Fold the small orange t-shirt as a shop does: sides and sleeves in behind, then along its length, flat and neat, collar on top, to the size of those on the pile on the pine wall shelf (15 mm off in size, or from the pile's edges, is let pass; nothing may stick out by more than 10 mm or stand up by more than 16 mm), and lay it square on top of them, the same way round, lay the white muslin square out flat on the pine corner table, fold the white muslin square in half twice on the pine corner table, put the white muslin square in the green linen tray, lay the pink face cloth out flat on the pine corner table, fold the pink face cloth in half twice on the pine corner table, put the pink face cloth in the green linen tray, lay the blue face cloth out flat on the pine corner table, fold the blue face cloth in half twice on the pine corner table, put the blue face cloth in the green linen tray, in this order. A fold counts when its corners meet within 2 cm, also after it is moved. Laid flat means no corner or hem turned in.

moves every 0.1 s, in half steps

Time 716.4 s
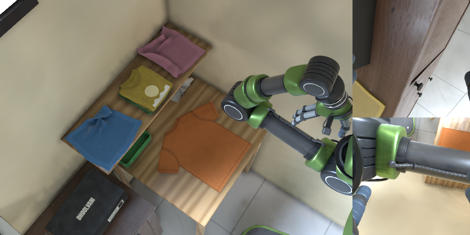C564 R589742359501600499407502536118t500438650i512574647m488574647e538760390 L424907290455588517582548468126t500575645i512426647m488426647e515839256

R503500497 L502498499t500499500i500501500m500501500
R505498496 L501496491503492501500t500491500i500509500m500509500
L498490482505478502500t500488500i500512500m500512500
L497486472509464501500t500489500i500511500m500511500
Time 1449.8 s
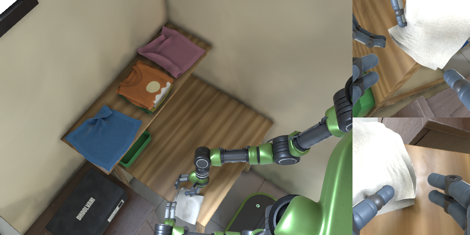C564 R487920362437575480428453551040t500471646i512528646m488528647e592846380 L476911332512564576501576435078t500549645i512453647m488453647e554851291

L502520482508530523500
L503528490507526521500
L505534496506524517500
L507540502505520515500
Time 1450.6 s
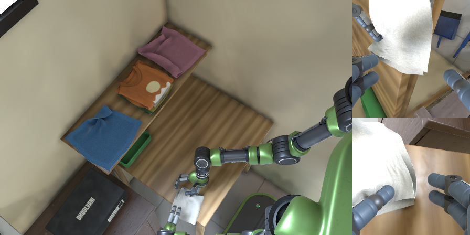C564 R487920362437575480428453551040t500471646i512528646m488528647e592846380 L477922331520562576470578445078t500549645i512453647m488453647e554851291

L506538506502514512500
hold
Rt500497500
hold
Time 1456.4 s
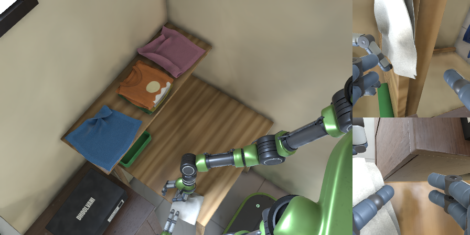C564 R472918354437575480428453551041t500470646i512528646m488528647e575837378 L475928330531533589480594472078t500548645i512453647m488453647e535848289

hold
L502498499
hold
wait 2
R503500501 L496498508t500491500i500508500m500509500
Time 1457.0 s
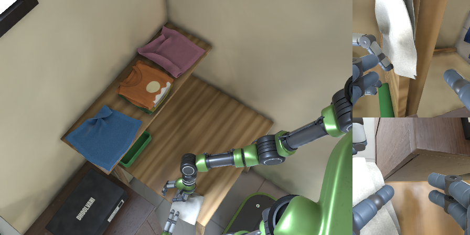C564 R472919354437575480428453551041t500470646i512528646m488528647e575837378 L475928329531533589480594472078t500548645i512453647m488453647e535848289

R503504501 L490500514t500488500i500512500m500512500
R503506501 L491500516t500488500i500512500m500512500
R502506499 L496500514i500507500m500506500
R502506499 L503500509t500491499i500506499m500507499
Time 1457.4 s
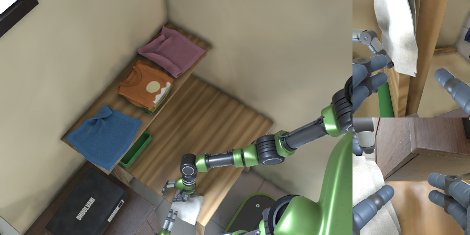C564 R472919354437575480428453551041t500470646i512528646m488528647e575837378 L473928331531533589481594472055t500537645i512465647m488464647e533847289

R502506499 L504500507t500497500i500503500m500503500
L506500506t500493499i500506499m500506499
Rt500500499 L508498506t500482495i500515497m500514497
R503502501 L509498508t500497500i500502500m500502500
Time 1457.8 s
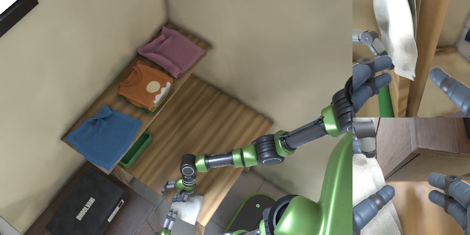C564 R472920354437575480428453551039t500472646i512528646m488528647e574837378 L474928333531533589480594472039t500528644i512471646m488471646e534848289

R503502501 L507498508t500504501
L508496510t500510503m500494502
Rt500498501 L507494508
L509492508
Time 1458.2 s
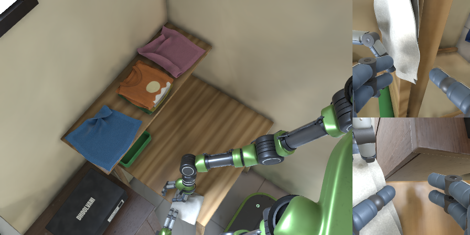C564 R472920354437575480428453551039t500472645i512528646m488528647e574836378 L475928334531533589480594472043t500531645i512470646m488470646e535848290

L509488508
Rt500498501 L506486506
L503484503
Rt500497501 L502482499
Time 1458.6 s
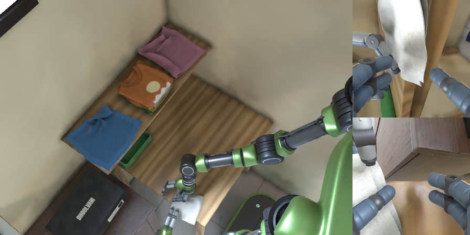C564 R472920354437575480428453551039t500472645i512528646m488528647e574836378 L476926335531533589480594472044t500531646i512470646m488470647e537849290

L501482497
L499480496
L499478496
L499476496
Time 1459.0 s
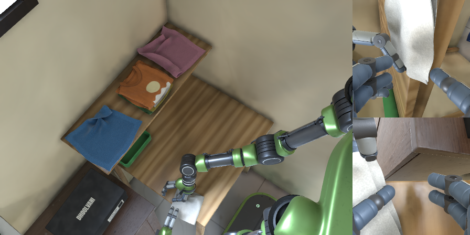C564 R472920354437575480428453551039t500472646i512528646m488528647e574836378 L475924334531533589480594472044t500531646i512470646m488470647e538849290

Rt500497500 L499476496
L500476500
Rt500496500 L503476501
Rt500496501
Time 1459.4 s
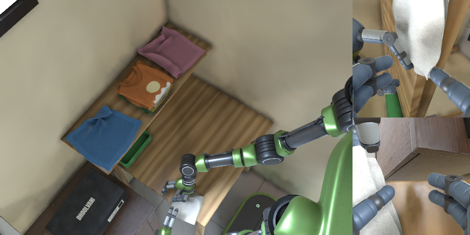C564 R472920354437575480428453551040t500471645i512528646m488528647e574836378 L475920334531533589480594472044t500531646i512470646m488470647e540849290

hold
hold
hold
hold
L506496500
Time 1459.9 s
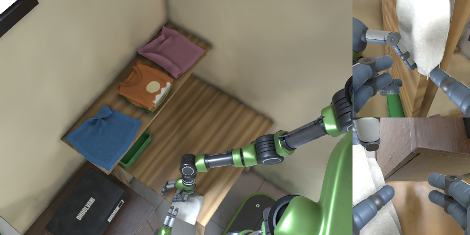C564 R471920354437575480428453551040t500471645i512528646m488528647e574836378 L475919334531533589480594472044t500531646i512470646m488470647e541849290

L509496501
L512496504
L511496507
L509496508
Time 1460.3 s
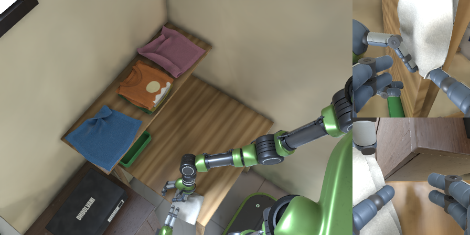C564 R471920354437575480428453551040t500471645i512528646m488528647e574836378 L476919335531533589480594472044t500531646i512470646m488470647e542850290

L507496508
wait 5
Rt500496501
L504498501
hold
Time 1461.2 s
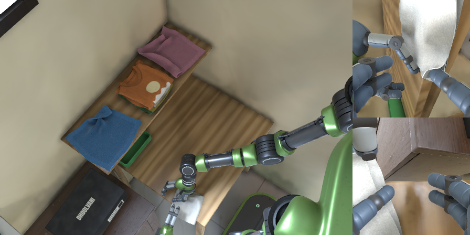C564 R471920354437575480428453551040t500471645i512528646m488528647e574836378 L477918335531533589480594472044t500531646i512470646m488470647e543850290

hold
hold
L502502499t500496500i500504500m500504500
L502504499t500495500m500505500
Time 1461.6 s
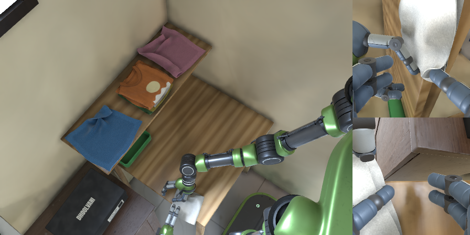C564 R471920354437575480428453551040t500471646i512528646m488528647e574836378 L477919335531533589480594472042t500530646i512471646m488471647e543850290

L499506498t500495500i500504500m500505500
L499506498t500495500i500504500m500505500
L499506498t500495500i500504500m500505500
L501506497t500495500i500504500m500505500
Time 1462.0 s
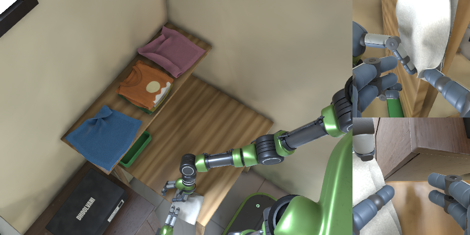C564 R471920354437575480428453551040t500471646i512528646m488528647e574836378 L477920335531533589480594472032t500525646i512476646m488476647e542850290

L501506497t500495500i500504500m500505500
L501506497t500495500i500504500m500505500
L499506498t500495500i500504500m500505500
L500506500t500495500i500504500m500505500
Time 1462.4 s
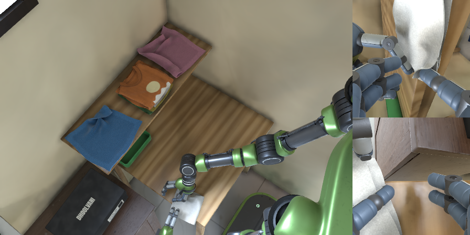C564 R471920354437575480428453551040t500471646i512528646m488528647e574836378 L477921335531533589480594472019t500518646i512480646m488482647e541850290

L500506500t500495500i500504500m500505500
L499506498t500495500i500504500m500505500
L501506497t500495500i500504500m500505500
L501506497t500495500i500504500m500505500
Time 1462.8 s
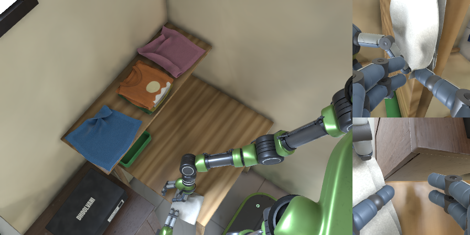C564 R471920354437575480428453551040t500471646i512528646m488528647e574836378 L476922334531533589480594472009t500512646i512485646m488488647e540849290

L501506497t500495500i500504500m500505500
L499506498t500495500i500504500m500505500
Lt500495500i500504500m500505500
L502504499t500495500i500504500m500505500
